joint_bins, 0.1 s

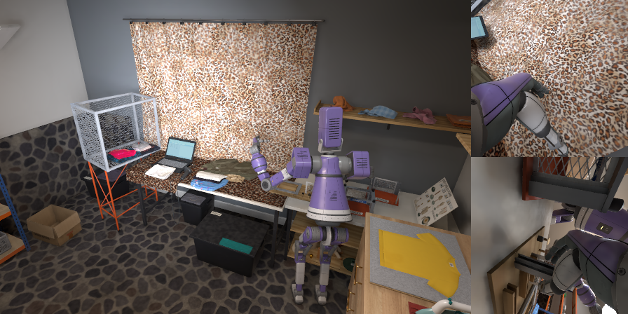R joints 78 39 -79 54 -42 93 -17, 444 -149 78, 14 89 -44, -99 14 -3, 44, tips 15 17 125, 24 76 126, 6 77 126, -10 40 66. L joints 45 33 34 105 68 -60 61, 559 411 458, 67 -74 -2, -74 -67 0, 96, tips 15 12 123, 21 -106 124, 4 -106 125, -13 -107 122. Torso joints 433. Base. Camera -1641 557 1340, 90 4 -43, 4 -100 1

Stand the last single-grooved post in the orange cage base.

136 133 123 144 120 121 150 117 128 128 128 128 128 128 128 128 128 128 128 128 128 128 128 128 128 128 128 255 128 128 128 128 128 128 128 128 128 128 128 128 128 128 128 128
